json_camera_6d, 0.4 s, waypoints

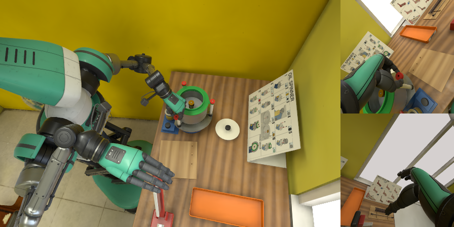R -47 152 563, 53 58 62, 76 1 -65, 96, tips 15 -12 123, 21 106 124, 4 106 125, -13 107 122, -28 104 102. L 29 15 1012, 8 50 86, -82 -45 35, 9, tips 15 -29 124, 15 -62 125, 7 -45 63, -10 -43 56, -22 -42 51. Base. Camera 1129, -8 -50 -86
{"right": {"position": [-0.047, 0.152, 0.563], "rotation": [0.381, -0.816, 0.435, 0.758, 0.005, -0.652], "gripper": 0.096, "thumb": [0.015, -0.012, 0.123], "index": [0.021, 0.106, 0.124], "middle": [0.004, 0.106, 0.125], "ring": [-0.013, 0.107, 0.122], "little": [-0.028, 0.104, 0.102]}, "left": {"position": [0.029, 0.015, 1.012], "rotation": [-0.565, 0.736, -0.374, -0.821, -0.454, 0.346], "gripper": 0.009, "thumb": [0.015, -0.029, 0.124], "index": [0.015, -0.062, 0.125], "middle": [0.007, -0.045, 0.063], "ring": [-0.010, -0.043, 0.056], "little": [-0.022, -0.042, 0.051]}, "base": [0.000, 0.000, 0.000]}

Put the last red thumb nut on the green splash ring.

{"right": {"position": [-0.047, 0.152, 0.563], "rotation": [0.381, -0.815, 0.436, 0.758, 0.006, -0.652], "gripper": 0.096, "thumb": [0.015, -0.012, 0.123], "index": [0.021, 0.106, 0.124], "middle": [0.004, 0.106, 0.125], "ring": [-0.013, 0.107, 0.122], "little": [-0.028, 0.104, 0.102]}, "left": {"position": [0.035, -0.015, 1.020], "rotation": [-0.528, 0.755, -0.388, -0.845, -0.423, 0.327], "gripper": 0.000, "thumb": [0.016, -0.042, 0.120], "index": [0.017, -0.049, 0.121], "middle": [0.007, -0.045, 0.063], "ring": [-0.010, -0.043, 0.056], "little": [-0.022, -0.042, 0.051]}, "base": [0.000, 0.000, 0.000]}
